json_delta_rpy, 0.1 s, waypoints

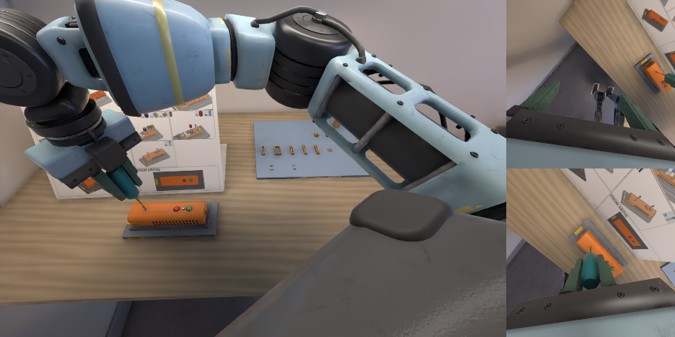R 513 30 139, 0 0 -100, 46 -89 0, 25. L 469 289 265, 0 0 -100, 0 -100 0, 110. Base. Head -34 48. Camera 219 -44 411, 55 -38 -74, -56 -83 0

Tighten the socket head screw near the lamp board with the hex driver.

{"right": {"position": {"x": 0.9, "y": 0.1, "z": 0.5}, "rotation": {"roll": 0.0, "pitch": 0.0, "yaw": -3.7}, "grip": 0.00}, "left": {"position": {"x": 0.0, "y": 0.0, "z": 0.5}}, "base": {"forward": -0.3, "left": 0.0, "turn_left": 0.0}}
